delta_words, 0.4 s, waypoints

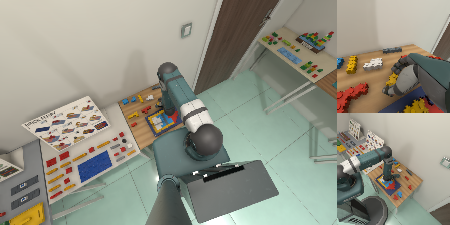R -96 966 532, -59 79 15, 27 2 96, 54, tips 15 13 125, 21 81 125, 4 81 126. Base. Camera 994, 0 91 42, 100 0 0

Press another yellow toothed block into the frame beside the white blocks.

R right 1 down 6 tipaway 0 close 6t500505500i500495500m500495500 B500500500
